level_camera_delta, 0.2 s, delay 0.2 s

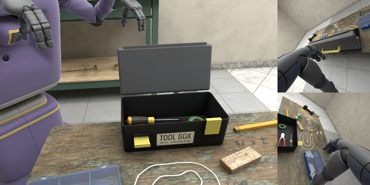R -251 126 474, 0 100 0, 75 0 -66, 83, tips 17 -11 104, 26 92 107, 7 92 107. L -33 188 868, 0 100 0, -76 0 66, 83, tips 17 11 104, 26 -92 107, 7 -92 107. Camera 509, -1 51 86, 100 3 0

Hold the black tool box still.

R501511499 L501510499
